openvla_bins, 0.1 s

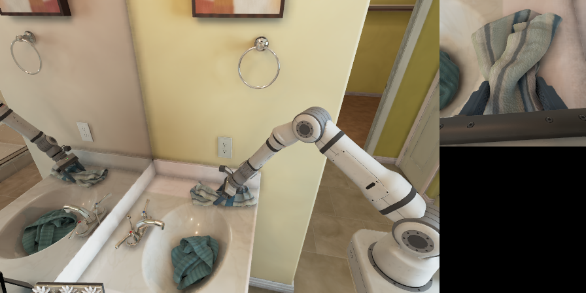R -11 243 1145, -61 63 48, 15 -50 85, 70. Camera 1694, 0 -86 -51

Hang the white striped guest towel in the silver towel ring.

128 128 128 128 128 128 152
